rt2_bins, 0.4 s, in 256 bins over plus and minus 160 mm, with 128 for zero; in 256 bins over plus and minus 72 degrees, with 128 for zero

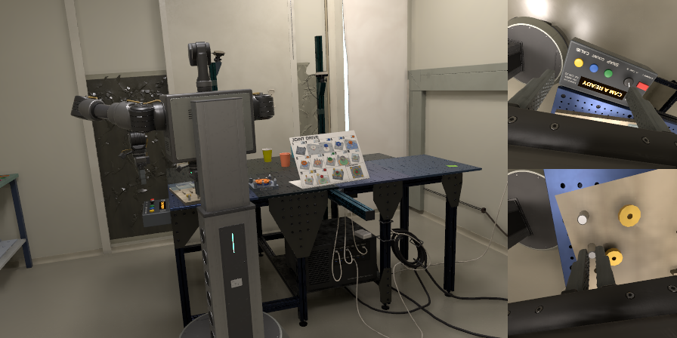R 374 2 50, 0 0 -100, 100 7 0, 11. L 413 265 148, 0 0 -100, 100 0 0, 102. Base. Camera -1632 426 574, 92 -34 -20, -36 -93 -7

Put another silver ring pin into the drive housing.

0 128 128 137 128 128 128 255 128 128 128 128 128 128 20 128 128 128
